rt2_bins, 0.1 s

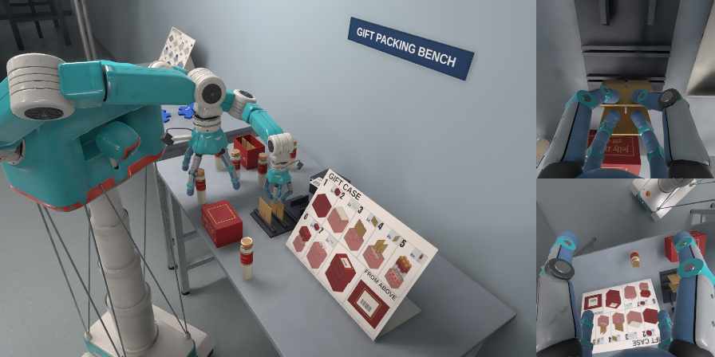R 469 -37 416, 0 0 -100, 0 100 0, 126, tips 0 -73 123, 72 0 123, 0 72 123, -72 0 123. L 463 349 105, 0 0 -100, 96 27 0, 24, tips 0 19 123, 19 0 123, 0 -19 123, -19 0 123. Base. Camera 934 -639 916, -38 74 -56, 88 48 4

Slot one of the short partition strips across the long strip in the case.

0 128 128 128 128 128 128 0 128 128 128 128 128 128 128 128 128 128 128 128 128 128 123 127 128 127 206 128 128 128 128 128 128 128 128 128 128 128 128 128 128 128
